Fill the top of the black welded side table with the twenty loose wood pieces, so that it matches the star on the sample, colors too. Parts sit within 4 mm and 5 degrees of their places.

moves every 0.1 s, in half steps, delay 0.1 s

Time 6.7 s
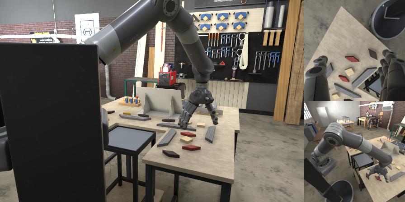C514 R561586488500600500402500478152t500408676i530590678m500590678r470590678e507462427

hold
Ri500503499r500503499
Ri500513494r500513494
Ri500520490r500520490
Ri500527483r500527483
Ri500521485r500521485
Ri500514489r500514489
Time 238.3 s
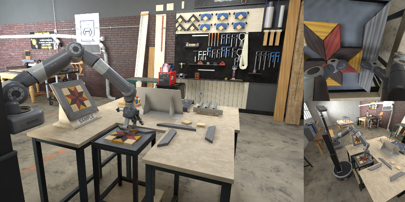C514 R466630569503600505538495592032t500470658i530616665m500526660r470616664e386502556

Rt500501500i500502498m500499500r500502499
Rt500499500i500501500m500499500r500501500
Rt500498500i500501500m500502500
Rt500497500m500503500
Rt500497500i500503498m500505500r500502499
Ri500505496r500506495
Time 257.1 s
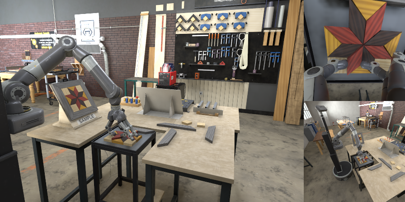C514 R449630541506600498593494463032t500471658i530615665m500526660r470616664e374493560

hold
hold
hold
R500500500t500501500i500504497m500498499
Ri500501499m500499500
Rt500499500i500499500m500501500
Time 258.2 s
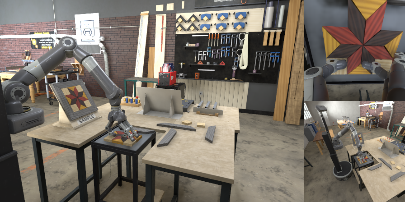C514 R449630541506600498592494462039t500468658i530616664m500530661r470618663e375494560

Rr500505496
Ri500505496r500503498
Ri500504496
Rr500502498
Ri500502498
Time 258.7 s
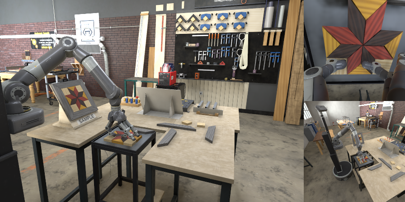C514 R449630541506600498592494462040t500467658i530623659m500530661r470624658e375494560

R500496500
R497482502
R491464504501504502500
R469446516501516502500
R448438527503526500500
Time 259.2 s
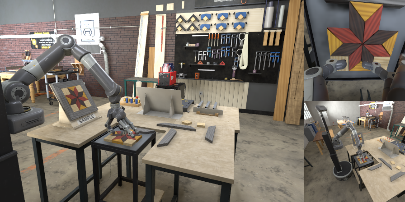C514 R447625542506600498591494459040t500467658i530625657m500530661r470625657e373491560

R431440538503532500500
R425444540501536502500e409466519
R423446541500538503500e405472517
R422448542501538504500e406472509
R422450539502536503500e408474502
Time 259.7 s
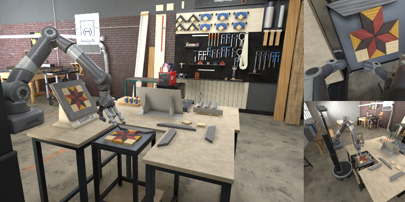C514 R428608552505600499573495432040t500467658i530625657m500530661r470625657e349480563

R425450540501536502500e409476496
R428452540500534503500e417474483
R429452539501534504500e420480481
R429454536502534503500
R431454538501532502500
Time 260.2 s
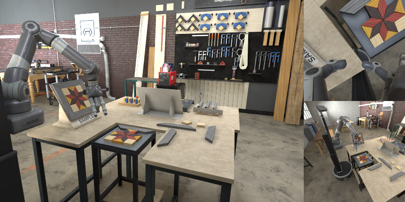C514 R408594563504600500545498411040t500467658i530625657m500530661r470625657e324473559

R431454538500532503500
R431454538501534504500
R431452538501534504500e420508488
R426450539501536504500e419510483
R422450539500538503500e416520486
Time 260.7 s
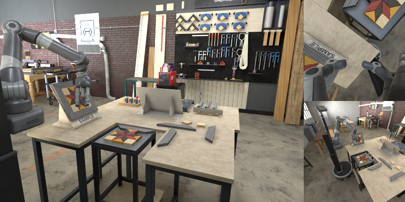C514 R388581573503600500514500401040t500467658i530624657m500530661r470625657e299473555

R422448542500538503500e414530490
R423448541501536504500
R428450540501534504500
R434454538501532504500
R443462531500526503500
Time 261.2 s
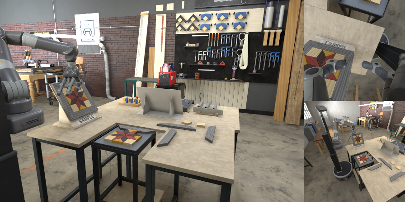C514 R367566584502600500479501402040t500467658i530624657m500530661r470625657e275481552

R457472523500520503500
R472482516500514503500
R483488511500508503500
R492494506500504503500
R498498501
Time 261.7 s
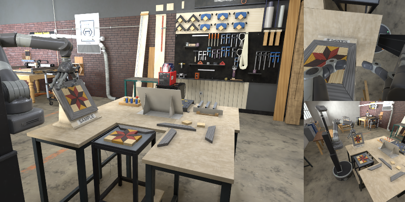C514 R358560589501600500464500407040t500467658i530624657m500530661r470625657e267487550

hold
hold
B500500499
B499500496
B497500489
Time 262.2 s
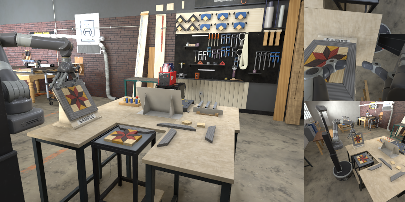C514 R358560589500600500464500407040t500467658i530624657m500530661r470625657e267487551

B496500482
B494500475
R502500499 B492500469
B491500463
R502500499 B490500457
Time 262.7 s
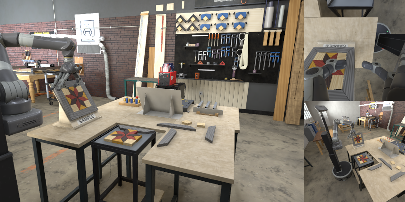C514 R365560582500600500456500410040t500467658i530624657m500530661r470625657e271487552

B488501451
B487501445
B486501441
B485501437
B484501433
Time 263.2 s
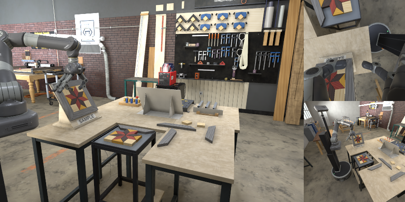C514 R380560563500600500438500422040t500467658i530624657m500530661r470625657e281487553

R500500497 B483501429
B482501427
B481501423
B481502421
B481502420
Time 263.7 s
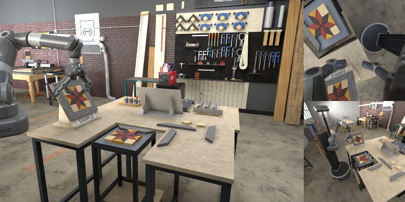C514 R393560533500600500418500442040t500467658i530624657m500530661r470625657e295486552

B481502420
B480502419
B480502419
B481502420
B481502422
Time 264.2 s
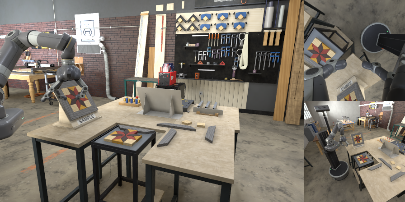C514 R396560497500600500404500471040t500467658i530624657m500530661r470625657e309486546

B481502423
B482502426
B483502429
B484502432
B485502436
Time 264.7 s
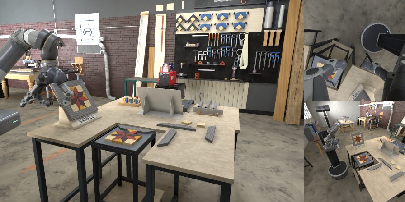C514 R390560464500600500400500500040t500467658i530624657m500530661r470625657e321486537

B485501440
B486501445
B488501449
R501500502 B490501454
B491501460
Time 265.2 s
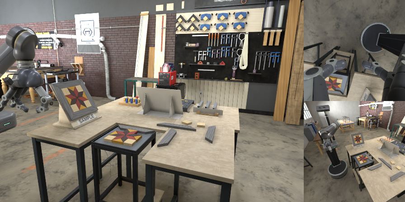C514 R378560442500600500402500522040t500467658i530624657m500530661r470625657e327486528

B492501466
B494501472
B495501479
B497501485
B499501492
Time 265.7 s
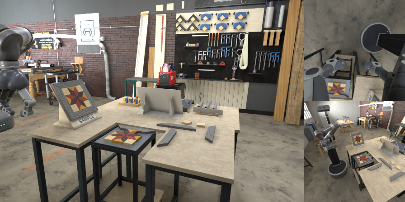C514 R371560432500600500405500533040t500467658i530624657m500530661r470625657e330486522

R501500502 B501501497
B505501499
B510501499
R502500499 B516501497
B521501495
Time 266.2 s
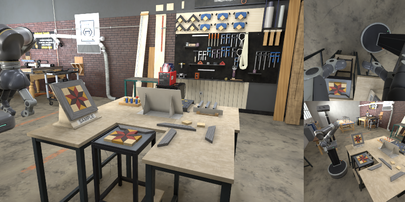C514 R374560432500600500405500533040t500467658i530624657m500530661r470625657e332487521

B526500493
B530500492
B535500493
B540500493
B545500492
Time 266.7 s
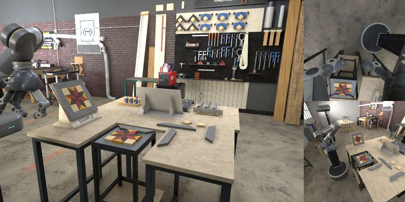C514 R389560426500600500405500532040t500467658i530624657m500530661r470625657e346487516

B549499492
B552499492
B556499494
B559499495
B562499496
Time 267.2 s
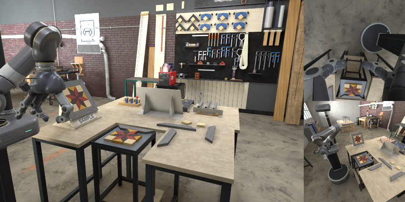C514 R416560414500600500406500533040t500467658i530624657m500530661r470625657e372487505

B564498496
B567498497
B569499500
B570499501
B570499500
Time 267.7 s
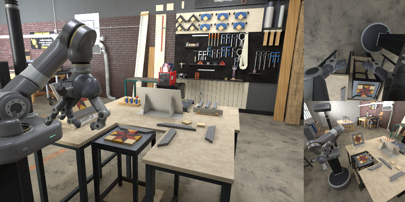C514 R451560400500600500406500534040t500467658i530624657m500530661r470625657e407487491

B572499500
B572499501
B572499501
B572499501
B571499501
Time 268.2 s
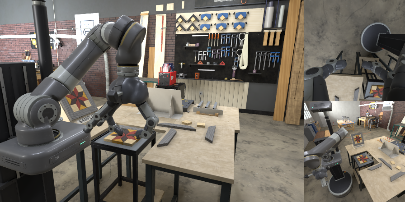C514 R488560384500600500406500535040t500467658i530624657m500530661r470625657e444487476

B569499502
B568500502
B566500501
B563500500
B560500500
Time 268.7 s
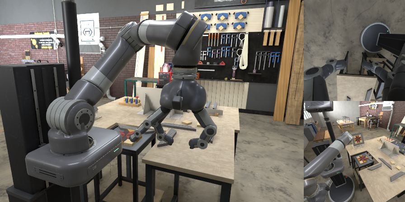C514 R523560369500600500406500535040t500467658i530624657m500530661r470625657e480487461

B557500500
B554499499
B551499499
B547500501
B542500502
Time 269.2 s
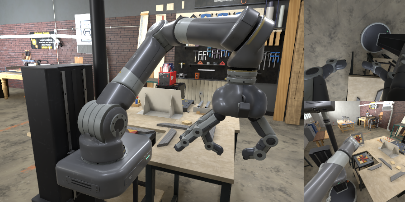C514 R551560357500600500406500535040t500467658i530624657m500530661r470625657e510487448

B538500500
B533500500
B528500500
B523500500
B518500500
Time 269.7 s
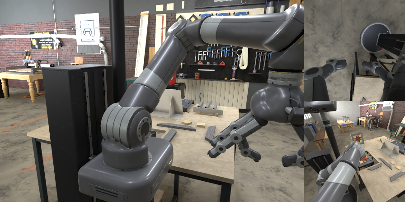C514 R569560350500600500406500535040t500467658i530624657m500530661r470625657e528487441

B514500499
B508500499
hold
hold
hold
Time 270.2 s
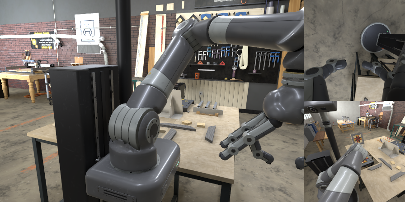C514 R574560348500600500406500535040t500467658i530624657m500530661r470625657e534487439

hold
hold
hold
B500500501
B501500504
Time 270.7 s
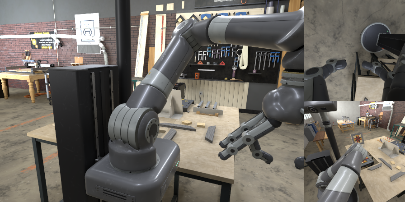C514 R573560348500600500406500535040t500467658i530624657m500530661r470625657e534487439

B502500510
B504500518
B505500525
R501500502 B506500531
B508500536
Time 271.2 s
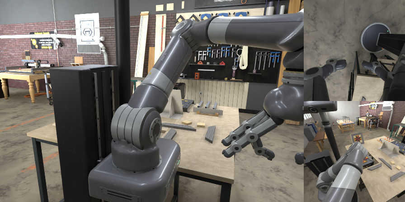C514 R578560354500600500404500529040t500467658i530624657m500530661r470625657e533487441

B510500542
B511500548
B511501554
B512501559
B514501563
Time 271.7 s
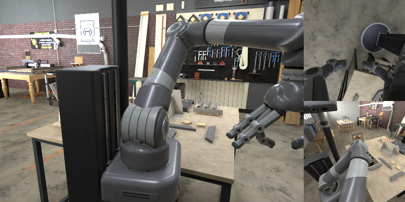C514 R588560372500600500401500511040t500467658i530624657m500530661r470625657e528487449

B515501567
R501500502 B515501571
B516501574
B517501577
B517501579
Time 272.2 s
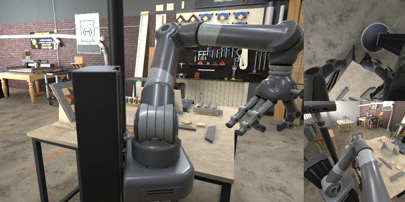C514 R596560401500600500401500484040t500467658i530624657m500530661r470625657e518487459

B517501581
B518502582
B518502583
B518502582
B518502581
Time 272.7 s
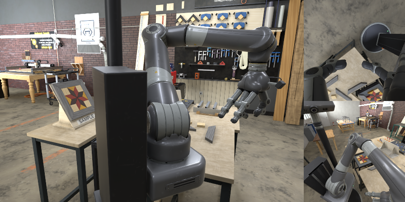C514 R596560437500600500411500454040t500467658i530624657m500530661r470625657e504487467

B518502580
B517502578
B516501575
B516501573
B515501570
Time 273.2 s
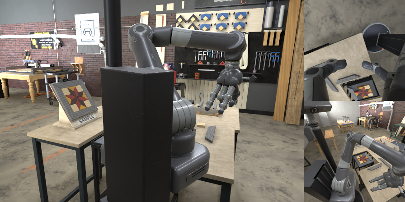C514 R586560469500600500430500429040t500467658i530624657m500530661r470625657e488487470

B514501567
B514501562
B513501557
B511501552
B510501548
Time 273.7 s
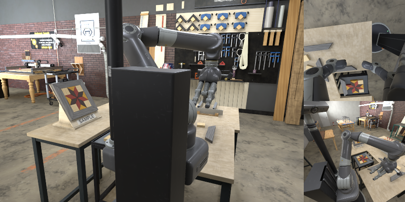C514 R570560492500600500449500414040t500467658i530624657m500530661r470625657e475487469

R500500497 B509501542
B508501535
B506501529
B505501523
B504501517
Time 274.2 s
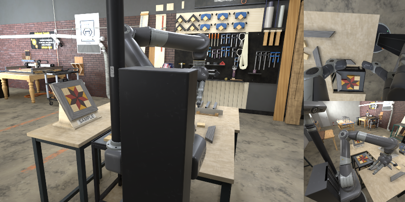C514 R559560503500600500462500408040t500467658i530624657m500530661r470625657e468487467

R503500500 B502501510
hold
hold
hold
R500500500
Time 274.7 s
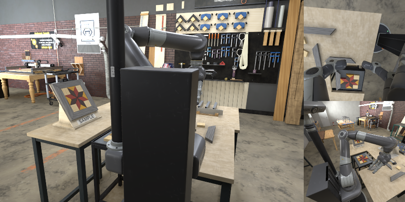C514 R557560505500600500464500407040t500467658i530624657m500530661r470625657e466487466

hold
hold
hold
B500500500
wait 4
R510512513500492500500t500497500m500504499
R520526530500482500500t500496501m500505500
R533542550499470498500
R544552564500462497500
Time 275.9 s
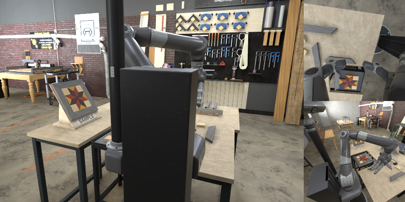C514 R559563508500600500471500404045t500465658i530624657m500533660r470625657e469486469

R549558571500458497500
R550562572500456497500
R549562574500456497500
R549562574502456496500
R549560574502456496500
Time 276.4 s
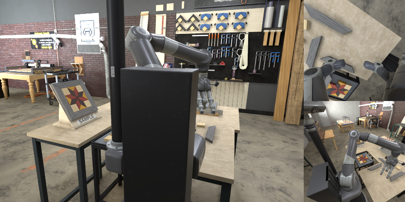C514 R572580527501600498511497401048t500463659i530624657m500535660r470625657e486488484

R547560572502456499500
R547562572502456499500
R550562572502456496500
R549562574500456497500
R549562574500456497500
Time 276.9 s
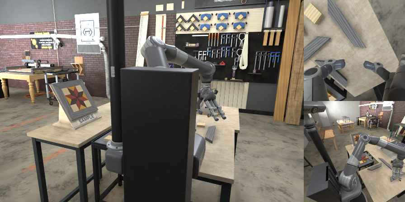C514 R586597547503600497551496414048t500463659i530624657m500535660r470625657e504498499

R550562572500456497500
R550562572500458497500
R549560571502458499500e564568531
R545556566502460499500
R536548558502466499500
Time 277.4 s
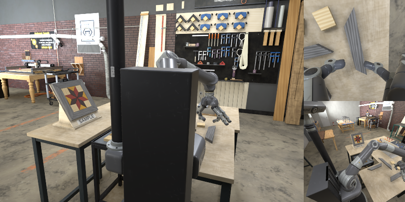C514 R599614567505600497582494443048t500463659i530624657m500535660r470625657e523516509

R531540547502472499500
R521528531500480497500
R511518517502490499500
R503508508502496499500
hold
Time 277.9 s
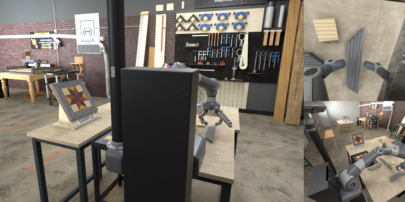C514 R606624579506600497593493463048t500463659i530624657m500535660r470625657e536528513

hold
hold
hold
R496504485
R490508470
R483510458
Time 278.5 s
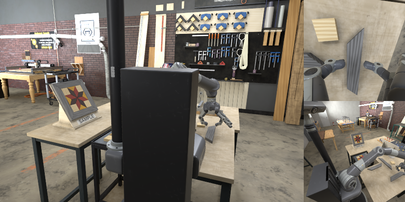C514 R606625577507600497593493463048t500463659i530624657m500535660r470625657e535527512

R482512453500498500500
R486522458
R491530469500500500500
R495528484
R498520494
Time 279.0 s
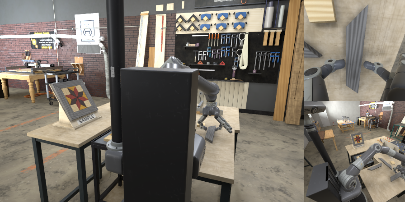C514 R602630567506600498593493464048t500463659i530624657m500535660r470625657e528521511

hold
R500502500
R501500502
hold
R500500500
